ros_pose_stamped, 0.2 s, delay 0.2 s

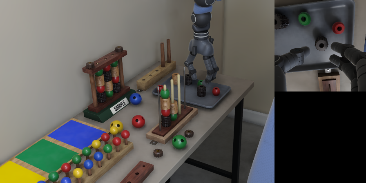R 651 -324 90, 0 1 -100, -100 3 0, 43, tips 0 -33 176, 15 32 178, -15 32 178. Base. Camera -247 945 840, 63 -62 -46, -73 -68 -7
pose: {position: {x: 0.6514, y: -0.3238, z: 0.0897}, orientation: {x: -0.696, y: 0.718, z: 0.001, w: 0.004}}
gripper: {position: 0.0427}
thumb: {thumb_x: 0.0000, thumb_y: -0.0331, thumb_z: 0.1764}
index: {index_x: 0.0152, index_y: 0.0320, index_z: 0.1779}
middle: {middle_x: -0.0152, middle_y: 0.0322, middle_z: 0.1781}
base: {forward: 0.0000, left: 0.0000, turn_left: 0.000}

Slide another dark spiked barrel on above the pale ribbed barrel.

pose: {position: {x: 0.6523, y: -0.3269, z: 0.0742}, orientation: {x: -0.696, y: 0.718, z: -0.002, w: 0.005}}
thumb: {thumb_x: 0.0000, thumb_y: -0.0326, thumb_z: 0.1763}
index: {index_x: 0.0152, index_y: 0.0325, index_z: 0.1779}
middle: {middle_x: -0.0152, middle_y: 0.0323, middle_z: 0.1780}
